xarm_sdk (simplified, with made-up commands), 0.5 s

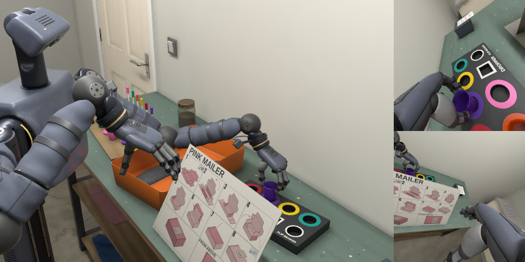R 459 -200 1274, 0 0 -100, 97 26 0, 96, tips 15 -12 123, 21 106 124, 4 106 125, -13 107 122, -28 104 102. L 696 268 968, -1 0 -100, -92 39 1, 40, tips 15 -17 125, 24 -73 125, 7 -72 126, -10 -43 56, -22 -42 51. Base. Camera 796 -971 1783, -25 86 -44, 96 27 -2
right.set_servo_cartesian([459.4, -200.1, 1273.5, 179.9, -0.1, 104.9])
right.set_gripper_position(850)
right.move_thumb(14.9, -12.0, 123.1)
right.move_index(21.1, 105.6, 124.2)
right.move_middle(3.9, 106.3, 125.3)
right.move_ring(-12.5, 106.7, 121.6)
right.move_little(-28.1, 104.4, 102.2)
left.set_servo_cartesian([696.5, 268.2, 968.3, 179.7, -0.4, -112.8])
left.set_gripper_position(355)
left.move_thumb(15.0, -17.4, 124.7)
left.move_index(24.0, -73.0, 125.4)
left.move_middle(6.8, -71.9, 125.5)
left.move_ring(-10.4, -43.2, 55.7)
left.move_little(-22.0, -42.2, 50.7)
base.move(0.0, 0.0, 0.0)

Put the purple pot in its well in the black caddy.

right.set_servo_cartesian([459.3, -200.1, 1273.6, 180.0, -0.1, 104.7])
left.set_servo_cartesian([696.0, 267.7, 957.0, 179.7, -0.4, -112.8])
left.set_gripper_position(221)
left.move_thumb(16.1, -29.7, 123.1)
left.move_index(23.5, -67.4, 124.5)
left.move_middle(6.4, -66.4, 123.5)
left.move_ring(-10.7, -43.5, 55.5)
left.move_little(-21.3, -41.4, 51.3)
